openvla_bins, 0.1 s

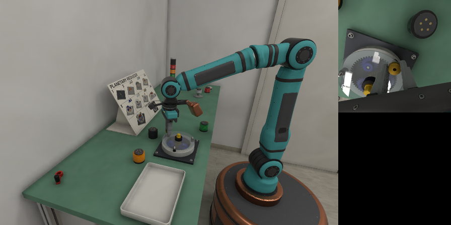R -4 90 907, -4 91 42, -28 -42 87, 24. Camera 537, 4 -90 -42

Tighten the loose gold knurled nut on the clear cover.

128 128 128 128 128 128 0
